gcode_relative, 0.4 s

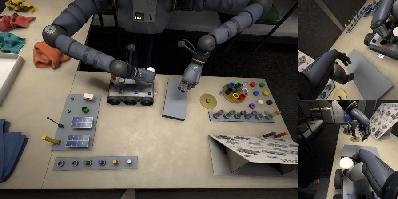R 403 39 115, -56 21 -80, 35 94 0, 3, tips 15 34 124, 16 58 125, 7 45 63, -11 43 56, -22 42 51. L 479 210 134, 0 -1 -100, -91 42 0, 32, tips 15 -23 124, 24 -70 125, 6 -70 125, -10 -40 66, -21 -39 60. Base. Camera 883 -7 744, -46 6 -89, 1 100 6

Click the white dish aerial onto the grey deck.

T1 G91 G1 X1.3 Y-0.5 Z-13.4 A-0.5 B-0.7 C0.0 S0.5
T2 G91 G1 X0.0 Y0.0 Z0.0 A0.0 B0.0 C0.0 S32.1
